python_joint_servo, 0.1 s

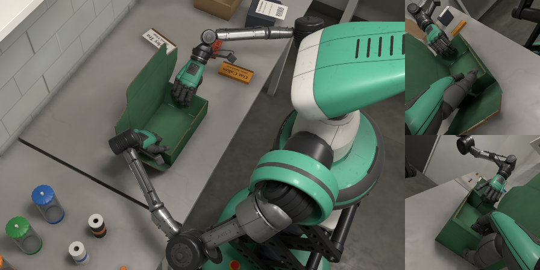R joints 46 49 -54 91 109 -63 -71, 456 -114 46, -1 27 -96, 0 96 27, 26, tips 15 25 125, 21 66 125, 4 65 125, -13 67 122, -28 69 109. L joints 40 38 -35 97 74 -87 -57, 467 158 62, 5 14 -99, 2 99 14, 0, tips 64 -96 80, 23 -80 105, 5 -84 111, -13 -78 106, -32 -69 91. Torso joints 283. Base. Camera 70 706 1321, 19 -48 -85, -89 -46 6
right.servo_j([0.810, 0.848, -0.941, 1.586, 1.909, -1.094, -1.235])
right.gripper.move(0.026)
right.move_thumb(0.015, 0.025, 0.125)
right.move_index(0.021, 0.066, 0.125)
right.move_middle(0.004, 0.065, 0.125)
right.move_ring(-0.013, 0.067, 0.122)
right.move_little(-0.028, 0.069, 0.109)
left.servo_j([0.704, 0.666, -0.614, 1.691, 1.283, -1.523, -0.992])
left.gripper.move(0.000)
left.move_thumb(0.064, -0.096, 0.080)
left.move_index(0.023, -0.080, 0.105)
left.move_middle(0.005, -0.084, 0.111)
left.move_ring(-0.013, -0.078, 0.106)
left.move_little(-0.032, -0.069, 0.091)
torso.move(0.283)
base.move(0.000, 0.000, 0.000)

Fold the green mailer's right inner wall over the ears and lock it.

right.servo_j([0.855, 0.830, -0.992, 1.595, 1.804, -1.098, -1.151])
right.move_thumb(0.015, 0.026, 0.124)
right.move_index(0.021, 0.067, 0.124)
right.move_middle(0.004, 0.067, 0.124)
right.move_ring(-0.013, 0.069, 0.122)
right.move_little(-0.028, 0.071, 0.109)
left.servo_j([0.712, 0.658, -0.635, 1.668, 1.261, -1.532, -0.988])
left.move_thumb(0.065, -0.096, 0.080)
left.move_index(0.024, -0.081, 0.106)
left.move_middle(0.004, -0.085, 0.111)
left.move_ring(-0.014, -0.080, 0.108)
left.move_little(-0.032, -0.068, 0.091)
